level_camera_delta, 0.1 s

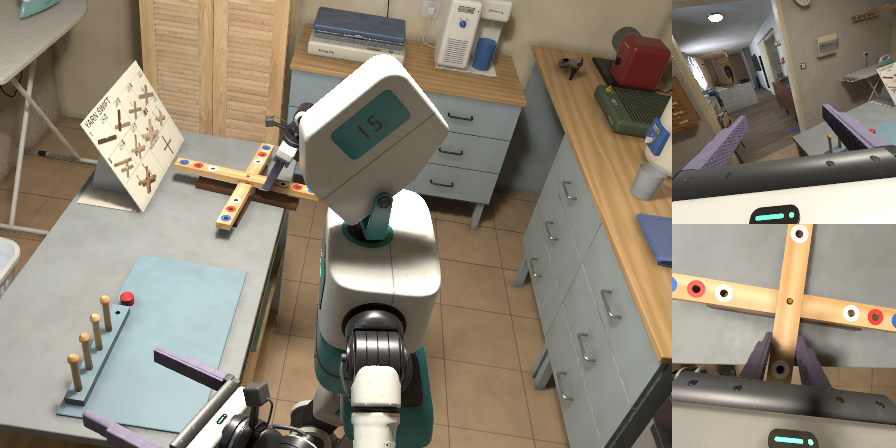R -60 1079 1570, -34 94 7, 19 0 98, 39. L -191 745 550, -90 7 44, 45 10 89, 128. Base. Camera 1151, 8 61 79, 99 -13 0

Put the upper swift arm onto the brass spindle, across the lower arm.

R500504500500500501490 L500500499 B500500500
